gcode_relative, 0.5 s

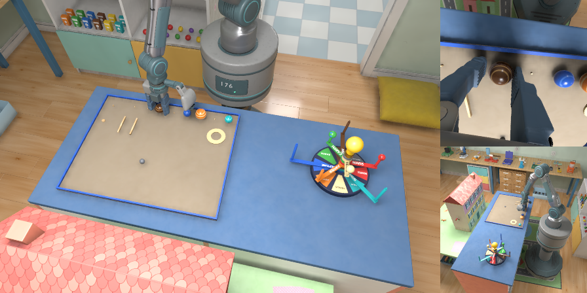R 387 -226 21, -1 1 -100, 17 98 1, 50. Base. Camera 1154 190 1009, -54 -14 -83, -22 97 -1

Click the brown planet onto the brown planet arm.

G91 G1 X0.1 Y-0.5 Z-0.3 A0.0 B0.0 C0.0 S34.2
